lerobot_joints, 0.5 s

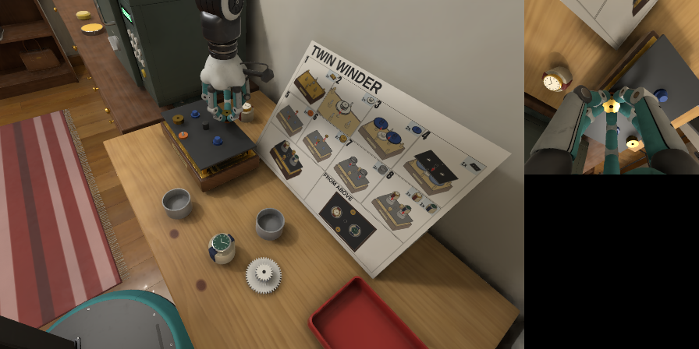R joints -28 59 86 0 36 -147, 583 282 102, 0 0 -100, -100 9 0, 20, tips 0 -17 146, 16 -4 146, 11 14 146, -11 15 146, -17 -7 146. Torso joints 861. Camera 396 -240 505, 33 57 -76, 89 -45 5
{"j1.pos": -28.3, "j2.pos": 58.5, "j3.pos": 85.5, "j4.pos": -0.2, "j5.pos": 35.7, "j6.pos": -146.5, "grip.pos": 12, "thumb_x.pos": 0.0, "thumb_y.pos": -17.3, "thumb_z.pos": 146.0, "index_x.pos": 16.2, "index_y.pos": -4.2, "index_z.pos": 146.0, "middle_x.pos": 10.6, "middle_y.pos": 14.5, "middle_z.pos": 146.1, "ring_x.pos": -10.6, "ring_y.pos": 14.6, "ring_z.pos": 145.6, "little_x.pos": -16.7, "little_y.pos": -7.2, "little_z.pos": 145.9, "t1.pos": 861.2}

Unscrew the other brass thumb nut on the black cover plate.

{"j1.pos": -28.4, "j2.pos": 58.0, "j3.pos": 85.5, "j4.pos": -0.3, "j5.pos": 36.4, "j6.pos": -163.4, "grip.pos": 3, "thumb_x.pos": 0.0, "thumb_y.pos": -6.5, "thumb_z.pos": 140.2, "index_x.pos": 1.2, "index_y.pos": -1.5, "index_z.pos": 137.2, "middle_x.pos": 1.7, "middle_y.pos": 1.8, "middle_z.pos": 137.6, "ring_x.pos": -2.6, "ring_y.pos": 2.6, "ring_z.pos": 138.1, "little_x.pos": -3.9, "little_y.pos": -0.7, "little_z.pos": 138.1, "t1.pos": 861.2}
